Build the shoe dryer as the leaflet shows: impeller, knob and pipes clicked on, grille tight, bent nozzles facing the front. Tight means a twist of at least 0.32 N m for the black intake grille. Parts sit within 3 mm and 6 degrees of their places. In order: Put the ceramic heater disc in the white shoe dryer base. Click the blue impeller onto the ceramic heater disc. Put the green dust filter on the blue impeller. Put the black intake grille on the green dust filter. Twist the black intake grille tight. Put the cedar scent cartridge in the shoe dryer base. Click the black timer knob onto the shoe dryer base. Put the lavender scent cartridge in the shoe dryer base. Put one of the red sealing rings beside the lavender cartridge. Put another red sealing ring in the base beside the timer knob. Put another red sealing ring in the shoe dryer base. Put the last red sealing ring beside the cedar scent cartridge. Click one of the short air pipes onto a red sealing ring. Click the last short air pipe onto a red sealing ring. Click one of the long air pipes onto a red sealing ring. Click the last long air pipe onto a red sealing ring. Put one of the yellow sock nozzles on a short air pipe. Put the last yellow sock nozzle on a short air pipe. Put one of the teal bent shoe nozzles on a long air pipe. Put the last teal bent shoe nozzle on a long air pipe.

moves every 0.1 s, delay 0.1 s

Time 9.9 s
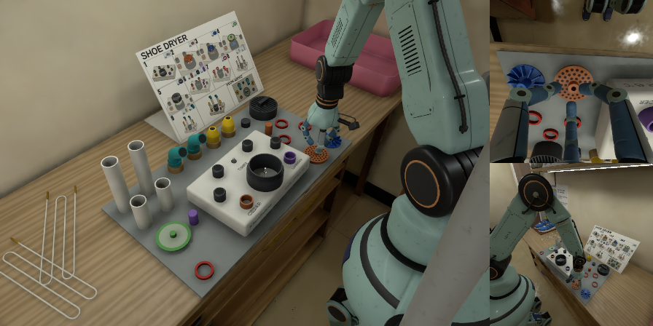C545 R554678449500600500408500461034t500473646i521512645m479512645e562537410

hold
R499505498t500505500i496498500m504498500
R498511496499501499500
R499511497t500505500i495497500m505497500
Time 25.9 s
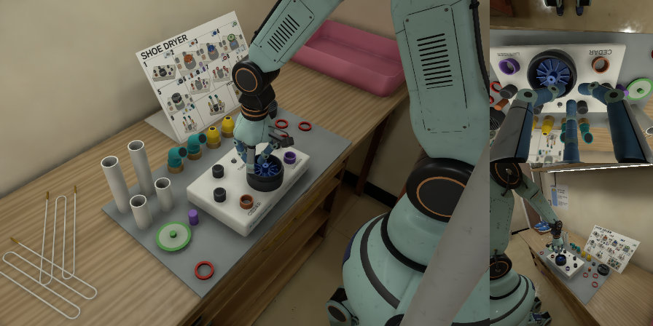C545 R502654404500600501407501464024t500480646i518510646m483510646e549523375

R456509472499503500500
R457511472499503501500
R459513472499503501500
R459515472499502501500
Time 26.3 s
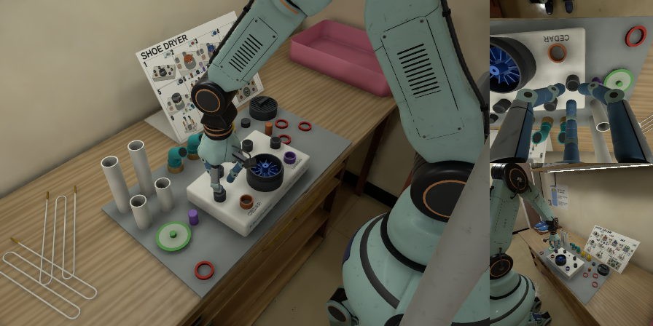C545 R483658392501600501405501469024t500480646i518510646m483510646e538528372

R459517473499502501500
R460519474499503501500
R462523474499503501500
R468526478500502501500
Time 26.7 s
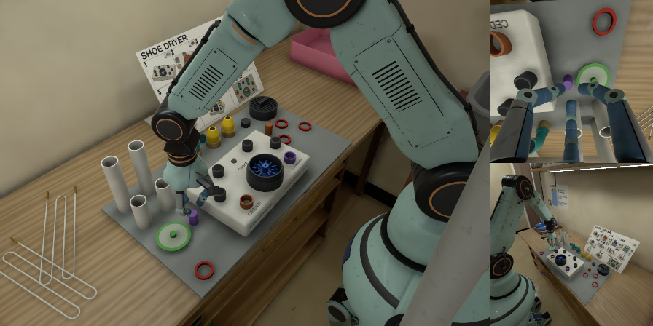C545 R466666380501600500404501472024t500480646i518510646m483510646e524537369

R475527483500501501500
R484522490
R493515497499501501500
R498509499
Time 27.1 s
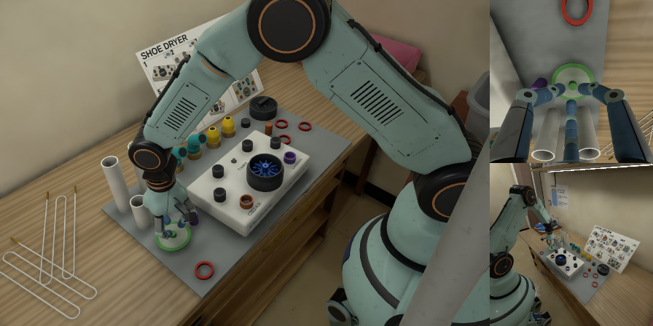C545 R456676374501600500403501474024t500480646i518510646m483510646e513547366

R500505500
hold
hold
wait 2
R500506500
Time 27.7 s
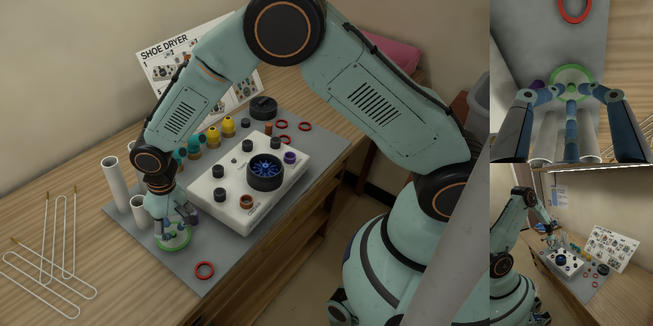C545 R456678374500600499403500474024t500480646i518510646m483510646e512548367

R500511500501499500500
R500510500
R500507499
hold
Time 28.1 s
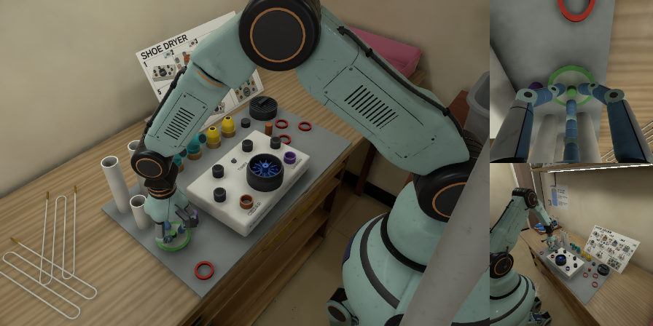C545 R456681374500600500404500474024t500480646i518510646m483510646e510550367

R500501500
hold
hold
Rt500505500i496498500m504498500
hold
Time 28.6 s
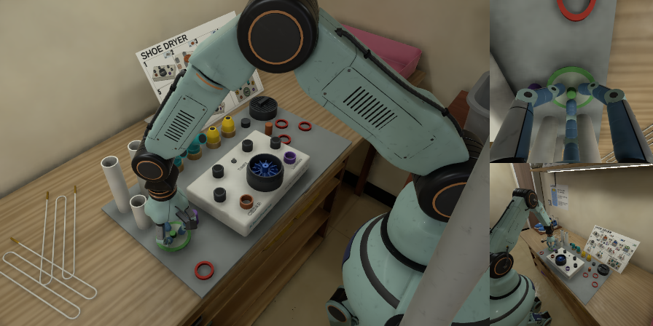C545 R456682373500600500404500474024t500480646i518510646m483510646e510551367

Rt500505500m504498500
Rt500505500i496497500m504498500
Rt500505500i496498500m504498500
Rt500501500i496497500m502499500
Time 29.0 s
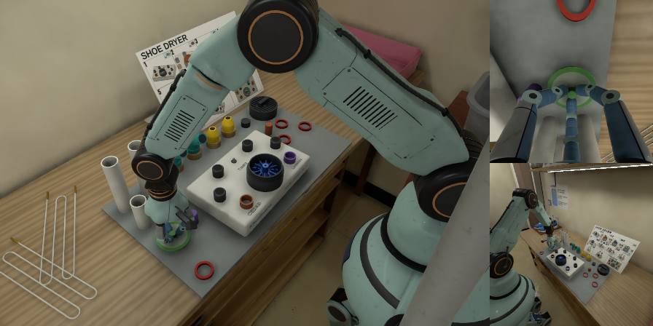C545 R456682373500600500404500474014t500486647i514508647m487508647e510551367

Rt500502498i497498498m503498498
Rt500505497i493496496m507495496
Rt500509495i490494493m511493493
Rt500509496i490494494
hold
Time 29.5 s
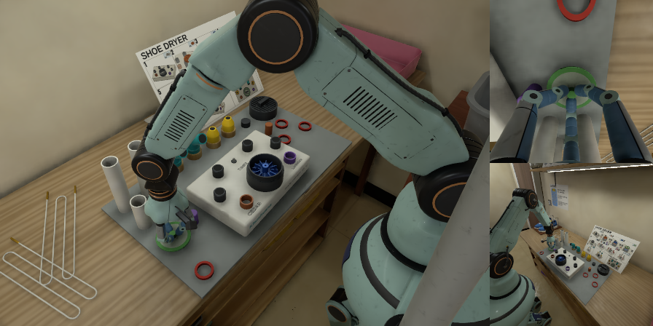C545 R456682373500600500404500474012t500487646i512507646m488507646e510551367

hold
R500493500
R500485500
R500473500
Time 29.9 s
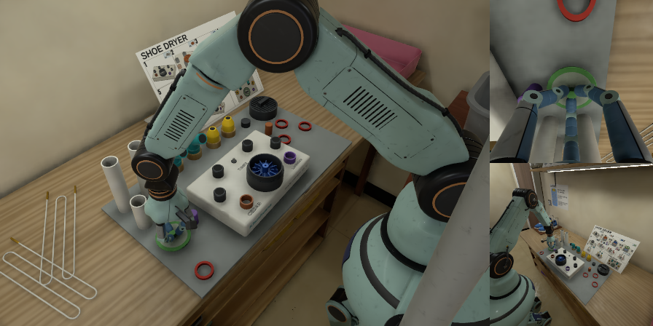C545 R456681374500600500404500474011t500487646i512507646m488507646e511550367

R502464501
R510461506
R519465512500499499500
R528470519500498499500
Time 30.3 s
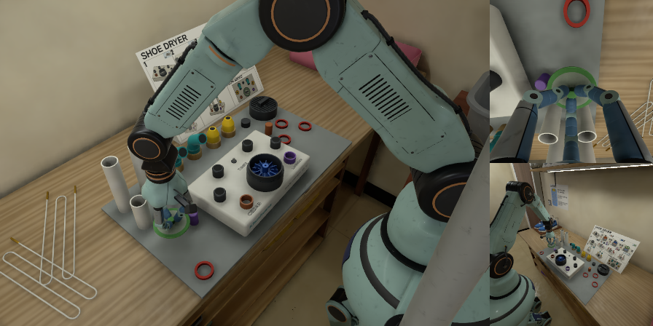C545 R458667375500600500404500473011t500487646i512507646m488507646e518541366

R535477524500498499500
R539481526500498499500
R541484527500497500500
R541488528500497500500
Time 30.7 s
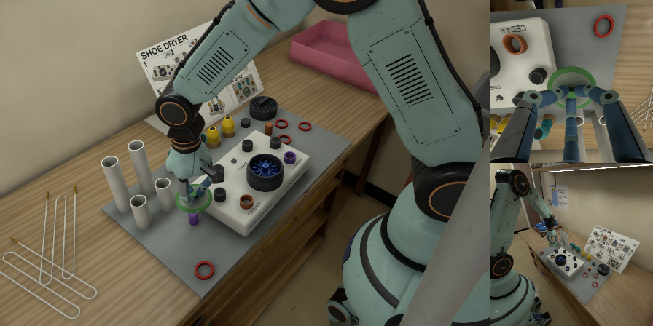C545 R472656384500600500404500471011t500487646i512507646m488507646e532531369

R542489529500497499500
R541491528500497499500
R541492528501497499500
R542494528501498499500
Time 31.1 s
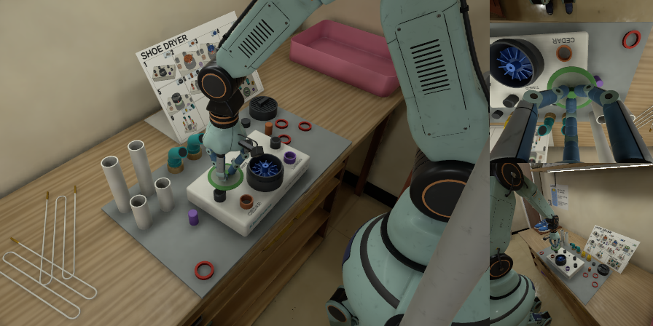C545 R491651396499600499406499466011t500487646i512507646m488507646e545524372

R542496528500498499500
R536501525500498499500
R530506521501498499500
R518510512
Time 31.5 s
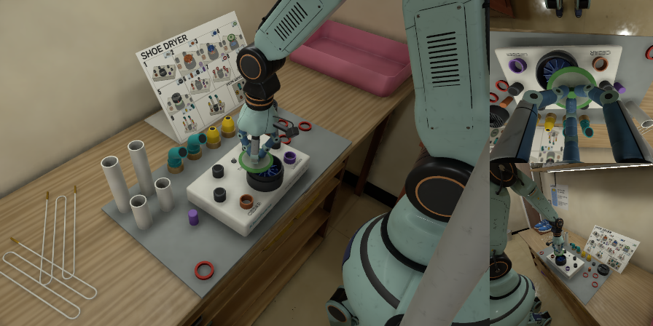C545 R508649408499600499407499463011t500487646i512507646m488507646e554521374

R506511504
R501509501
R500505500
hold
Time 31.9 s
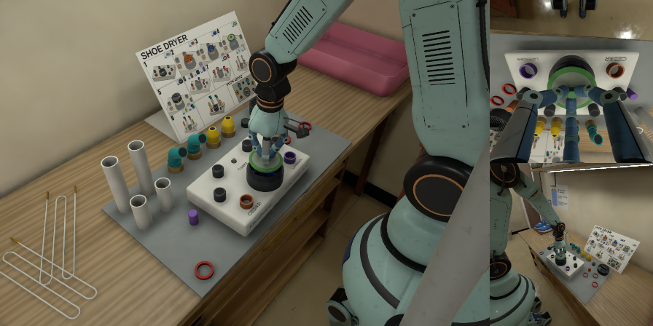C545 R513653411500600500408500462011t500487646i512507646m488507646e553522376

hold
hold
R500501500
R500503500501500500500
R500507500
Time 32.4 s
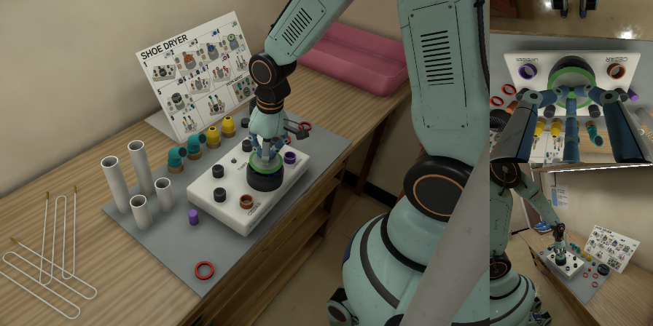C545 R513654411500600501408501462011t500487646i512507646m488507646e553522377

R500509500
R500507501
R500504501
R500502500
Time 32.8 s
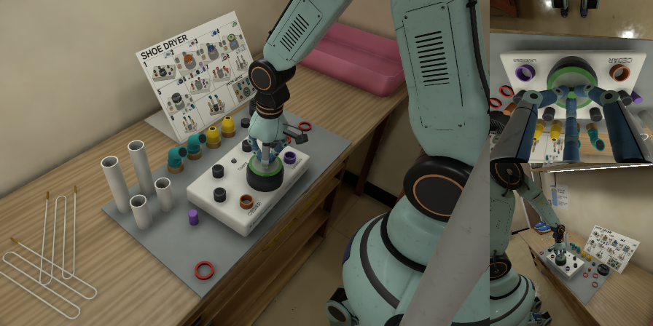C545 R513657412500600501408501462011t500487646i512507646m488507646e551523378

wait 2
Rt500504498i496497498m505497498
Rt500501500i499500500m501500500
Rt500498500i502501500m498501500
Rt500496500i504502500m496502500
Rt500488500i509505500m491505500
Rt500476500i520512500m480512500
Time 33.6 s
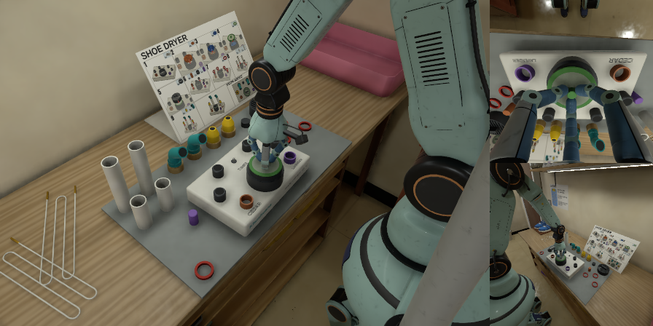C545 R513657411500600501408501462015t500485646i514508646m486508646e551523378

Rt500470500i528516500m473516500
Rt500464500i533519500m467519500
Rt500472500i533519499m474515500
Ri526515498
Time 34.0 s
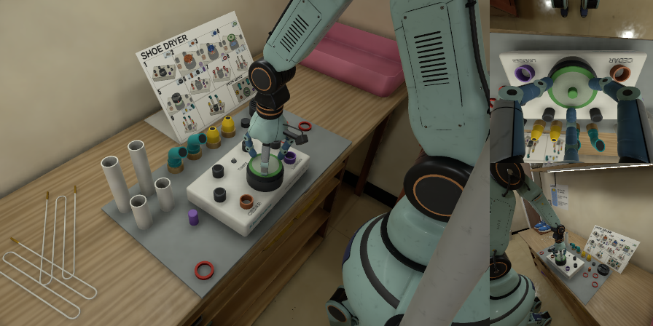C545 R513657411500600501408501462074t500454647i538522647m461522647e551523378

Ri509505499
Ri499499500
Ri495497501
hold
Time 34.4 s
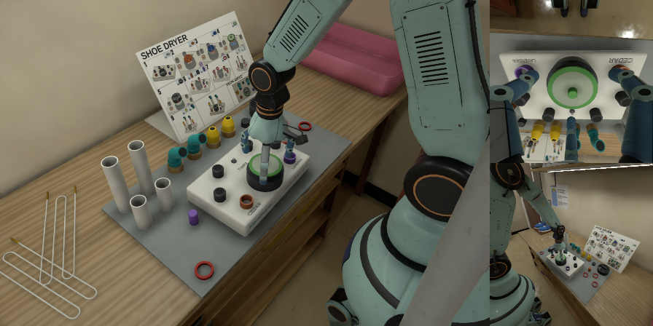C545 R513657411500600501408501462114t500437647i559534646m445531647e551523378

R500496500
R500489500
R500485504500499500500
R501483512500498500500
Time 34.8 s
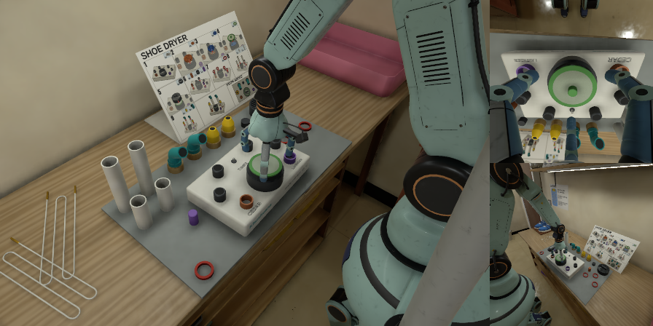C545 R513655411500600501408501462112t500437647i556532646m445532647e552522377

R501487525500497500500
R501495539500496499500
R501502549500495499500
R501506552500495500500
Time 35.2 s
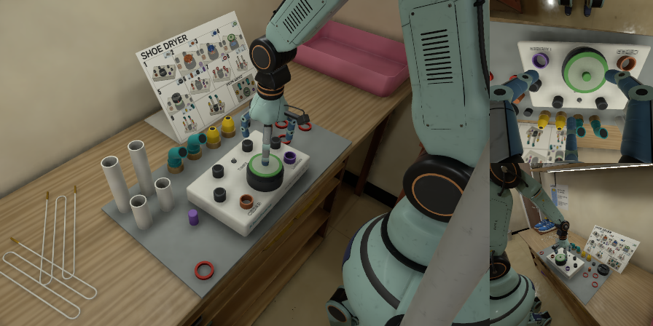C545 R513650422501600501409501458112t500437647i556532646m445532647e554522380

R501509552500494500500
R502510551500494500500
R502511552501495500500
R501511552501495500500
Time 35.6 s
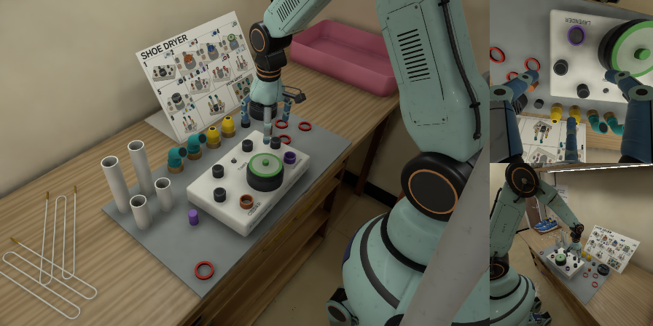C545 R514653444501600500413500450112t500437647i556532646m445532647e550530393

R501511551500494500500
R501512551501494500500
R502512550501495500500
R501512551501495500500
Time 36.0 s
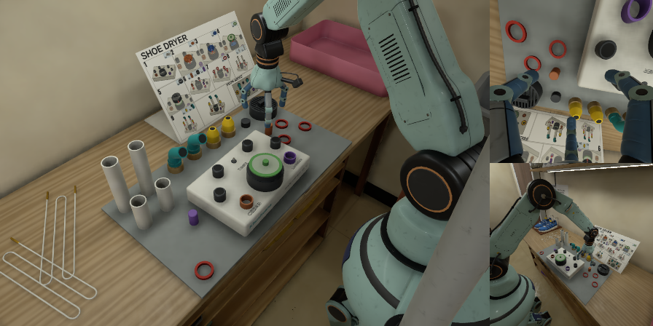C545 R515658467501600499418500443112t500437647i556532646m445532647e547542408

R501514551501494500500
R501516551501494500500
R501516546501495500500
R501516541501496500500
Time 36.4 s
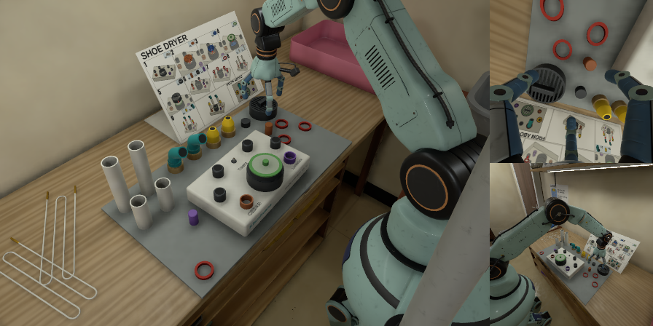C545 R515664489501600499423500436112t500437647i556532646m445532647e546558421

R501514530501497501500
R500512518501498501500
R500507508
R499504502
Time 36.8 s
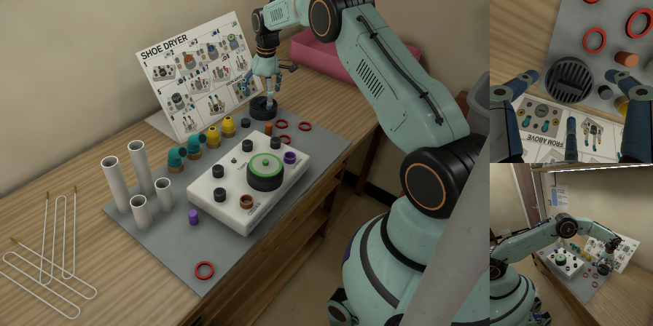C545 R516670503500600499426500432112t500437647i556532646m445532647e547573430

R499502500500500500500
hold
hold
hold
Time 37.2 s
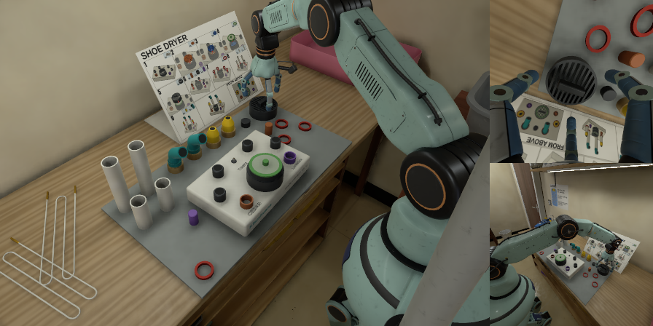C545 R515672503500600499427500432112t500437647i556532646m445532647e547574430

R501506499t500504500i495497500m504498500
R501513499
R501518499
R500519500t500502500i495497500m504498500
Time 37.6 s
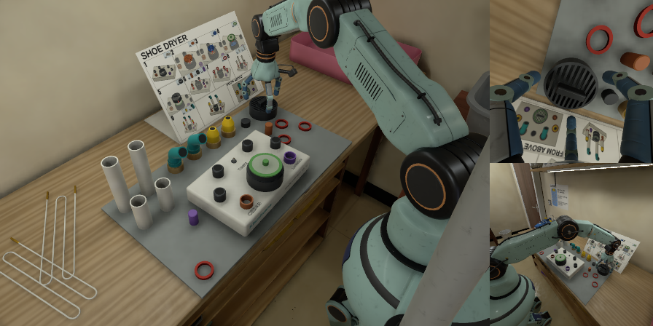C545 R516675503500600499427500432104t500440647i552530646m448530647e546575431

R500515500i495497500m504498500
R500509500501500500500t500497500i495497500m504498500
R500504500i495497500m504498500
Ri499500500m499500500
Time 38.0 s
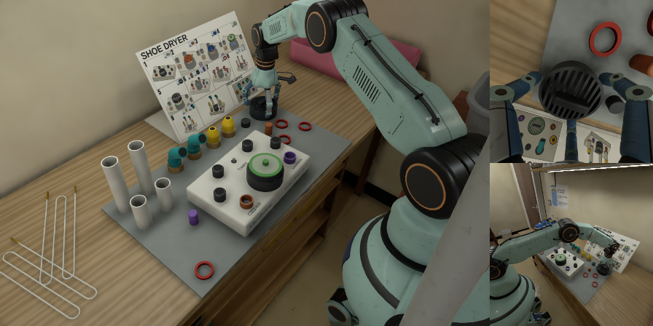C545 R516681503500600500427500432098t500440647i548527646m451528647e546579432

Rt500507500i493496500m506496500
Rt500516500i484491499m516491499
Rt500523498i474485496m526485496
Rt500521498i474485495m527485495
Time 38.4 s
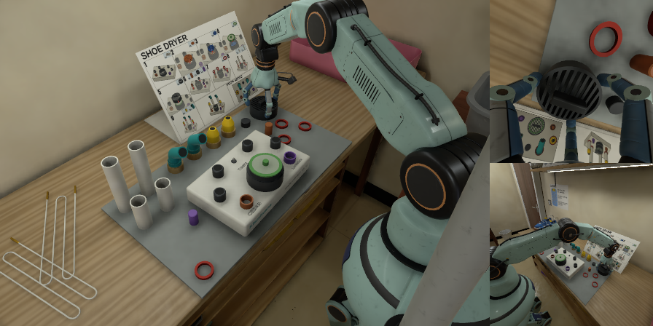C545 R516681503500600500427500432091t500444647i544525647m454526647e546578432

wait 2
R500493500
R500485497
R500476486500496500500
R499470474500492500500
